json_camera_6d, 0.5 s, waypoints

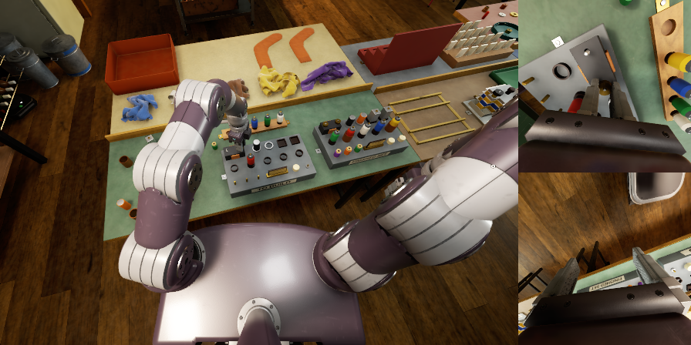R 454 64 671, 1 46 89, -100 0 1, 94. L -77 -113 911, 0 47 88, 33 -83 44, 23. Base. Head 0 62. Camera 862, 0 -47 -88
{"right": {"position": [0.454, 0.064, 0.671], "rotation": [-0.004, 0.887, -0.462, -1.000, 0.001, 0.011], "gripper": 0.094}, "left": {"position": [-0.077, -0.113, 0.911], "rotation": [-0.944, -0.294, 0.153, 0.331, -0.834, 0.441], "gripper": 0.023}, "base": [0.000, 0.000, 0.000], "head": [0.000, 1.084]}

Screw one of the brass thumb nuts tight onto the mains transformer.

{"right": {"position": [0.454, 0.064, 0.671], "rotation": [-0.004, 0.888, -0.460, -1.000, 0.001, 0.012], "gripper": 0.094}, "left": {"position": [-0.077, -0.113, 0.910], "rotation": [-0.131, -0.878, 0.461, 0.991, -0.114, 0.064], "gripper": 0.000}, "base": [0.000, 0.000, 0.000], "head": [-0.002, 1.084]}
